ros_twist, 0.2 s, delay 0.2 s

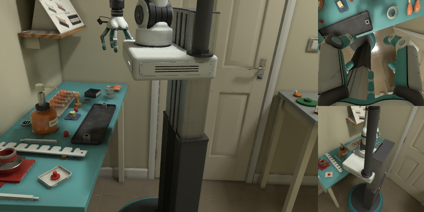R 164 -342 346, -1 0 -100, -100 -8 0, 107, tips 0 -66 147, 57 -18 147, 35 48 147, -35 48 147, -57 -18 147. Base. Camera 272 965 591, -23 -89 -40, -97 23 5

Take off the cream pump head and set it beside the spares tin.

twist: {linear: {x: 0.164, y: 0.087, z: -0.032}, angular: {x: -0.02, y: -0.01, z: 1.76}}
gripper: {position: 0.076}
thumb: {thumb_x: 0.000, thumb_y: 0.027, thumb_z: 0.000}
index: {index_x: -0.033, index_y: 0.010, index_z: 0.000}
middle: {middle_x: -0.020, middle_y: -0.026, middle_z: 0.000}
ring: {ring_x: 0.020, ring_y: -0.026, ring_z: 0.000}
little: {little_x: 0.033, little_y: 0.014, little_z: 0.000}
cmd_vel: {linear: {x: 0.000, y: 0.000}, angular: {z: 0.00}}
